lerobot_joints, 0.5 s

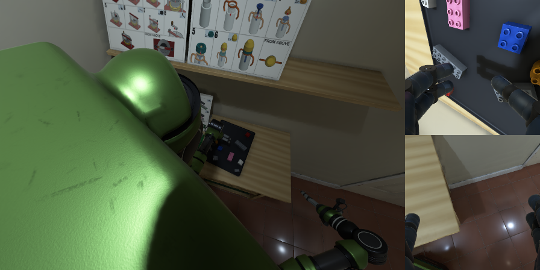R joints 12 6 98 49 -97 45, 597 -201 1054, 62 19 -76, 43 -89 13, 126, tips 0 -75 146, 12 74 147, -12 74 147. L joints 31 -7 99 -6 -80 -83, 451 369 937, 49 -34 -80, -39 73 -56, 45, tips 0 32 145, 12 -31 147, -12 -31 146. Torso joints 815. Base. Head 58 59. Camera 69 58 1805, 27 44 -86, 85 -53 0
{"right_j1.pos": 11.9, "right_j2.pos": 5.7, "right_j3.pos": 98.3, "right_j4.pos": 48.7, "right_j5.pos": -96.5, "right_j6.pos": 44.5, "right_grip.pos": 100, "right_thumb_x.pos": 0.0, "right_thumb_y.pos": -74.9, "right_thumb_z.pos": 145.6, "right_index_x.pos": 11.5, "right_index_y.pos": 73.7, "right_index_z.pos": 146.7, "right_middle_x.pos": -11.5, "right_middle_y.pos": 73.7, "right_middle_z.pos": 146.7, "left_j1.pos": 31.1, "left_j2.pos": -7.0, "left_j3.pos": 99.1, "left_j4.pos": -6.5, "left_j5.pos": -79.5, "left_j6.pos": -82.8, "left_grip.pos": 36, "left_thumb_x.pos": 0.0, "left_thumb_y.pos": 31.8, "left_thumb_z.pos": 145.4, "left_index_x.pos": 11.5, "left_index_y.pos": -30.9, "left_index_z.pos": 146.7, "left_middle_x.pos": -11.5, "left_middle_y.pos": -30.6, "left_middle_z.pos": 146.3, "t1.pos": 815.5, "forward.pos": 0.0, "left.pos": 0.0, "turn_left.pos": 0.0, "pan.pos": 58.3, "tilt.pos": 59.2}

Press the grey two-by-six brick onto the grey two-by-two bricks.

{"right_j1.pos": 11.9, "right_j2.pos": 5.7, "right_j3.pos": 98.3, "right_j4.pos": 48.7, "right_j5.pos": -96.5, "right_j6.pos": 44.5, "right_grip.pos": 100, "right_thumb_x.pos": 0.0, "right_thumb_y.pos": -74.8, "right_thumb_z.pos": 145.6, "right_index_x.pos": 11.5, "right_index_y.pos": 73.6, "right_index_z.pos": 146.8, "right_middle_x.pos": -11.5, "right_middle_y.pos": 73.6, "right_middle_z.pos": 146.8, "left_j1.pos": 17.6, "left_j2.pos": 0.4, "left_j3.pos": 91.2, "left_j4.pos": -11.7, "left_j5.pos": -62.7, "left_j6.pos": -126.9, "left_grip.pos": 36, "left_thumb_x.pos": 0.0, "left_thumb_y.pos": 31.1, "left_thumb_z.pos": 144.8, "left_index_x.pos": 11.5, "left_index_y.pos": -30.9, "left_index_z.pos": 146.7, "left_middle_x.pos": -11.5, "left_middle_y.pos": -30.2, "left_middle_z.pos": 146.4, "t1.pos": 815.5, "forward.pos": 0.1, "left.pos": 0.0, "turn_left.pos": 0.0, "pan.pos": 58.2, "tilt.pos": 59.2}
